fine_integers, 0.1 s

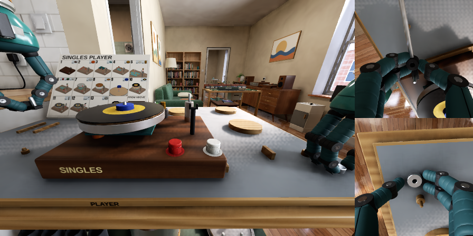R 370 -294 29, 0 4 -100, -1 100 4, 29, tips 0 -24 145, 12 22 146, -12 22 146. L 416 292 131, 0 0 -100, 92 -40 0, 8, tips 0 13 145, 12 -13 147, -12 -11 146. Base. Head 0 19. Camera 192 0 174, 95 0 -32, 0 -100 0
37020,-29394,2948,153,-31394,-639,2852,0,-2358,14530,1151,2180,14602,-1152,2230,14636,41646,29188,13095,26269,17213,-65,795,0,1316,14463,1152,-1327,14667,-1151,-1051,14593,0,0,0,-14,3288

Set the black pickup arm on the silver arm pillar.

37020,-29448,2752,154,-31377,-697,3151,0,-2638,14674,1152,2261,14566,-1152,2180,14603,42529,26329,13738,24736,19346,-60,0,0,-763,13403,1151,618,13812,-1152,530,13848,-1,2,4,-23,3288
